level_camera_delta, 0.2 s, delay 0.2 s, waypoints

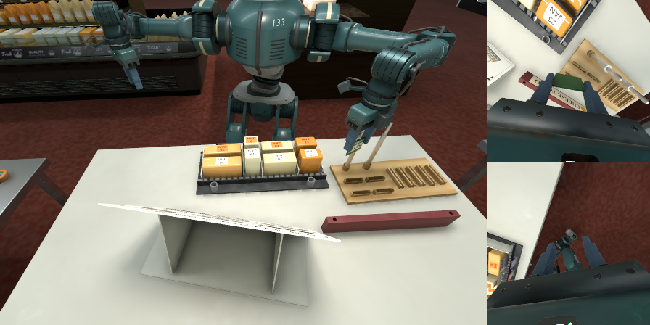R -399 364 748, 1 100 0, -67 1 75, 49. L 302 400 447, 1 100 0, 88 -1 48, 53. Base. Camera 595, -1 73 69, 100 2 0

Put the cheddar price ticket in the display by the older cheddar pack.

R500500500 L430490500500426500495 B500500500
